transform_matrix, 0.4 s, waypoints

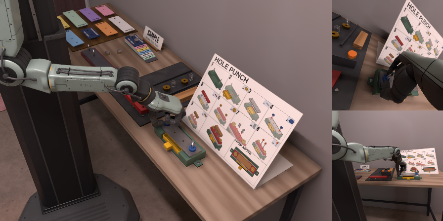R 195 388 34, 0 4 -100, 21 98 4, 13, tips 22 32 129, 24 76 131, 8 53 80, -14 50 72. Base. Camera 1073 6 921, -70 30 -65, 39 92 0
matrix: -0.978 0.210 0.004 0.195 0.210 0.977 0.037 0.388 0.003 0.037 -0.999 0.034; gripper: 0.013; thumb: 0.022 0.032 0.129; index: 0.024 0.076 0.131; middle: 0.008 0.053 0.080; ring: -0.014 0.050 0.072
base: 0.000 0.000 0.000

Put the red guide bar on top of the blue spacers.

matrix: -0.978 0.210 0.005 0.195 0.210 0.977 0.038 0.388 0.003 0.038 -0.999 0.038; gripper: 0.019; thumb: 0.022 0.030 0.129; index: 0.023 0.082 0.131; middle: 0.008 0.053 0.089; ring: -0.014 0.049 0.079
